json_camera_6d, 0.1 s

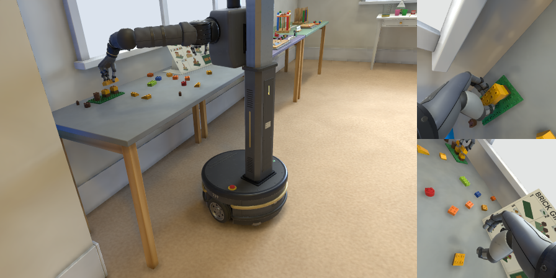R -55 -564 1968, 7 89 44, -100 5 5, 46, tips 15 16 124, 23 77 126, 6 77 125, -10 40 66, -21 40 59. L -551 -331 1694, 11 99 11, 84 -3 -54, 25, tips 15 -26 124, 23 -66 125, 5 -66 125, -10 -43 55, -22 -42 51. Base. Camera 1266, -6 -89 -44
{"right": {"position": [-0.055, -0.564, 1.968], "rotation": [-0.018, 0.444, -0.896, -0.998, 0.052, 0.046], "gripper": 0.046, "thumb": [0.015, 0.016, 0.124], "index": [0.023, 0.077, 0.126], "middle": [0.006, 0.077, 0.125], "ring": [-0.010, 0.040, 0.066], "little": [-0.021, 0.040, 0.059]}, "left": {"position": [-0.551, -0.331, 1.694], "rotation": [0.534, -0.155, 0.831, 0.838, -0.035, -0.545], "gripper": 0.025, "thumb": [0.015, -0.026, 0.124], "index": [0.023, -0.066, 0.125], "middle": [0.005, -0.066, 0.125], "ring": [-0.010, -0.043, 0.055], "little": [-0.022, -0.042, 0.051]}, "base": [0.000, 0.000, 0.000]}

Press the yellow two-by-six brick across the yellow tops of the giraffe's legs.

{"right": {"position": [-0.054, -0.564, 1.968], "rotation": [-0.018, 0.444, -0.896, -0.998, 0.052, 0.046], "gripper": 0.046, "thumb": [0.015, 0.016, 0.124], "index": [0.023, 0.077, 0.126], "middle": [0.006, 0.077, 0.125], "ring": [-0.010, 0.040, 0.066], "little": [-0.021, 0.040, 0.059]}, "left": {"position": [-0.564, -0.322, 1.691], "rotation": [0.528, -0.153, 0.835, 0.841, -0.039, -0.539], "gripper": 0.011, "thumb": [0.019, -0.057, 0.112], "index": [0.021, -0.049, 0.119], "middle": [0.005, -0.051, 0.119], "ring": [-0.010, -0.043, 0.056], "little": [-0.022, -0.042, 0.051]}, "base": [0.000, 0.000, 0.000]}
